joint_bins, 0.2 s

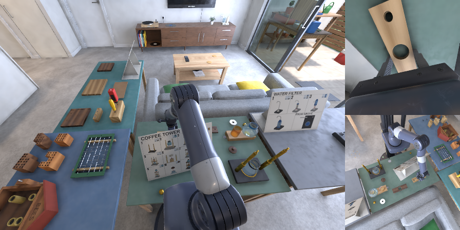R joints -13 71 71 0 37 104, 564 114 15, 0 0 -100, 100 -1 0, 58. Torso joints 542. Base. Camera 20 148 845, 66 -5 -75, -8 -100 0

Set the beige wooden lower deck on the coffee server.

129 114 135 128 135 127 110 128 128 128 128
